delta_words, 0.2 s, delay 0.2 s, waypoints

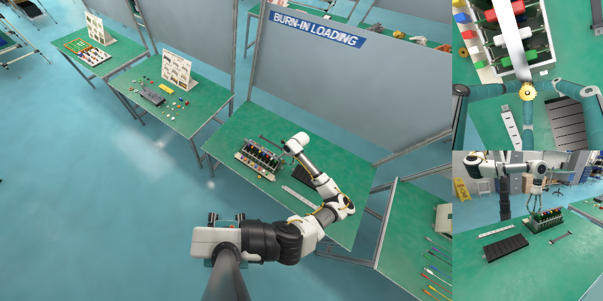R 411 1030 464, 0 100 0, 99 0 13, 18, tips 0 -16 198, 13 8 198, -13 9 199. Base. Camera 1197, -1 88 47, 100 1 0

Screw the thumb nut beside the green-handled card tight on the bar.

R up 1 cw 1 close 12t500502499i496500499m502496499 B500500500
